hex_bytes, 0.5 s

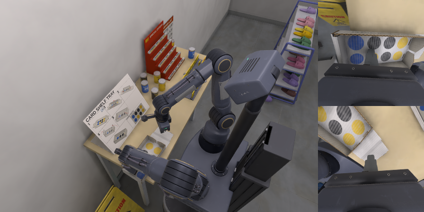R -1 958 583, 0 100 0, -31 0 95, 0. L -108 1010 414, 14 97 22, 51 -26 82, 0. Base. Camera 1851, -1 79 62, 100 2 0

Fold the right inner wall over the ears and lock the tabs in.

70A8CE8937EA7EDC38FF3800800800800800800FFF800800800
